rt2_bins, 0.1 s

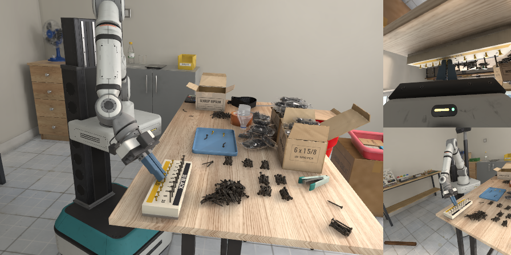R 568 -349 47, 74 5 -67, -7 100 0, 2. Base. Camera 969 -876 412, -48 81 -33, 85 52 4

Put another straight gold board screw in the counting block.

0 128 128 128 128 128 128 215 128 128 128
